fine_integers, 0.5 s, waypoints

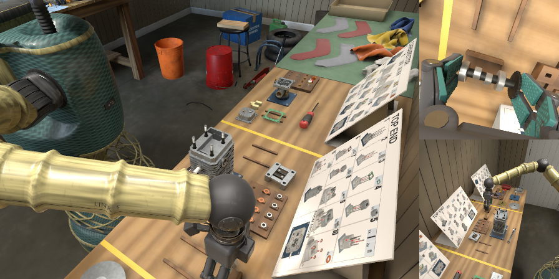R 809 -442 75, 0 0 -100, 24 97 0, 86. Base. Camera 877 -678 655, -27 70 -66, 94 33 -4
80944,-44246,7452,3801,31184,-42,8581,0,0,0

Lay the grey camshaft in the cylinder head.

76321,-34346,24005,3791,31180,-83,8046,-3,2,-2
